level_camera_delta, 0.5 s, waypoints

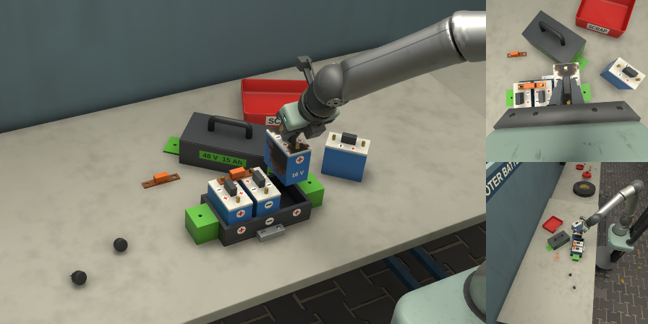R 155 892 1210, -25 85 47, 89 0 46, 14. Camera 1918, 4 63 78, 100 -6 0

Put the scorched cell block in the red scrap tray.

R510489686501501501486
